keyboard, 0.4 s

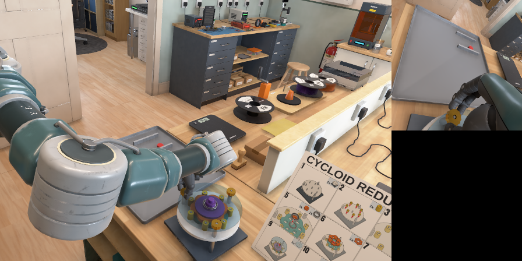R 33 539 591, -1 100 -2, -31 2 95, 18, tips 15 29 124, 23 62 124, 6 62 125, -10 42 56, -22 42 51. Base. Camera 659, 6 51 86, 99 -12 0

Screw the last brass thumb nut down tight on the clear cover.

> e2 x15 thumb -1 -3 2 index 0 1 0 middle 0 2 1
